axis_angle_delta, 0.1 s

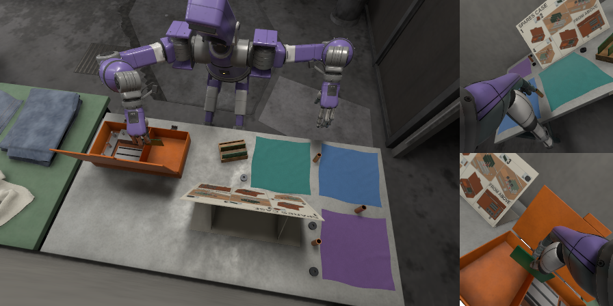R 577 -216 159, 4 0 -100, 97 23 4, 0, tips 16 41 124, 22 54 126, 4 52 125, -12 50 122. L 355 438 157, 0 0 -100, -100 -10 0, 96, tips 15 12 123, 21 -106 124, 4 -106 125, -13 -107 122. Base. Camera 1001 157 955, -46 -6 -89, -14 99 1

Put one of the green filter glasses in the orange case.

right position: 1.3 -3.4 -0.2; rotation: 0.07 -0.73 -0.68 2.3; thumb: 0.1 3.0 -1.5; index: -0.3 -2.1 -1.1; middle: 0.0 -0.6 -0.3; ring: 0.0 -0.3 -0.2
left position: 0.0 0.0 0.0
base: 0.0 0.0 0.0
